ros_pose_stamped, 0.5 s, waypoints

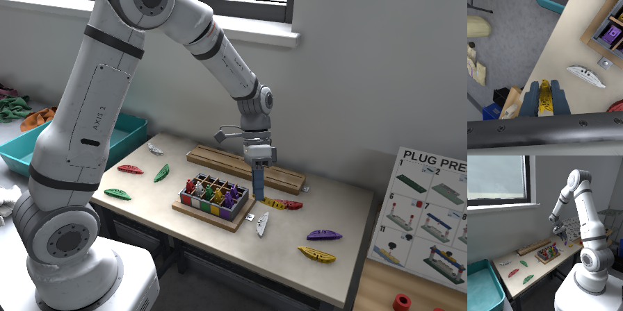R 367 -284 146, -45 -18 -87, 79 38 -48, 17. Base. Camera -243 -420 688, 78 25 -57, 31 -95 0
pose: {position: {x: 0.3666, y: -0.2843, z: 0.1460}, orientation: {x: -0.516, y: -0.819, z: 0.204, w: 0.146}}
gripper: {position: 0.0166}
base: {forward: 0.0000, left: 0.0000, turn_left: 0.000}

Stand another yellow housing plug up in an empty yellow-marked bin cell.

pose: {position: {x: 0.4156, y: -0.2032, z: 0.2247}, orientation: {x: -0.234, y: -0.911, z: 0.096, w: 0.326}}
gripper: {position: 0.0101}
base: {forward: 0.0001, left: 0.0000, turn_left: 0.000}
